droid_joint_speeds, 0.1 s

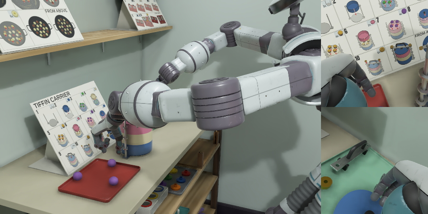R joints 125 54 -121 106 49 -54 82, 774 -284 58, 0 1 -100, 99 -17 0, 51, tips 21 22 153, 30 93 155, 6 93 155. L joints 112 59 -101 102 73 -44 49, 764 248 77, -12 -25 -96, -99 12 9, 26, tips 21 -26 153, 22 -90 155, 9 -55 93. Torso joints 459. Base. Camera 280 1416 635, 23 -93 -29, -97 -24 1

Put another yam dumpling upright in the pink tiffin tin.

[0.00, 0.00, 0.00, 0.00, 0.00, 0.00, 0.00, 0.58, 0.000, 0.000, 0.000, 0.000, 0.000, 0.000, 0.000, 0.000, 0.000, -0.03, -0.04, 0.00, -0.04, 0.03, -0.01, -0.08, 0.78, 0.000, 0.000, 0.000, 0.000, 0.000, 0.000, 0.000, 0.000, 0.000, 0.001, 0.000, 0.000, 0.00]
